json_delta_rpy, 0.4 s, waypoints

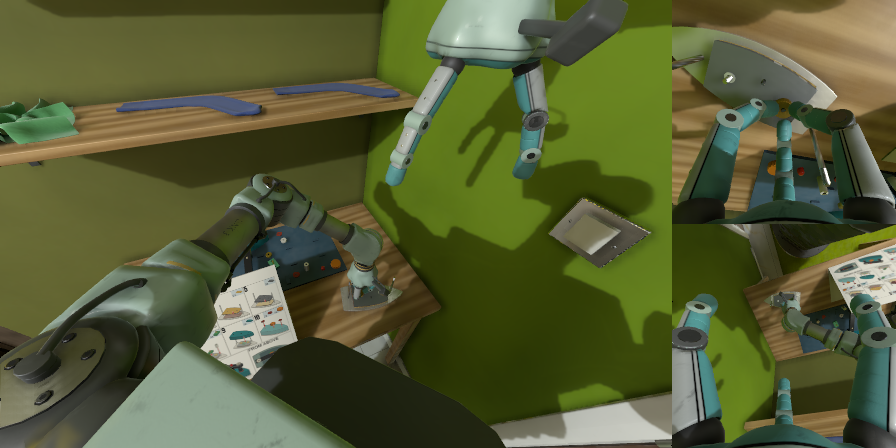R 383 24 619, 0 0 -100, 0 100 0, 142, tips 0 -82 147, 71 41 147, -71 41 147. L 486 125 52, 0 0 -100, -100 -3 0, 14, tips 0 15 147, 14 -7 147, -13 -7 147. Base. Camera 101 36 745, 65 30 -70, 42 -91 0

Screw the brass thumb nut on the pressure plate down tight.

{"right": {"position": {"x": 0.1, "y": -0.1, "z": 0.0}, "rotation": {"roll": 0.1, "pitch": 0.0, "yaw": 0.0}}, "left": {"position": {"x": 0.3, "y": -0.2, "z": -6.0}, "rotation": {"roll": 0.2, "pitch": -0.3, "yaw": 36.3}, "thumb": {"thumb_x": 0.0, "thumb_y": 0.3, "thumb_z": -0.3}, "index": {"index_x": -0.3, "index_y": -0.5, "index_z": -0.2}, "middle": {"middle_x": 0.1, "middle_y": 0.2, "middle_z": 0.0}}, "base": {"forward": -0.1, "left": 0.0, "turn_left": 0.0}}
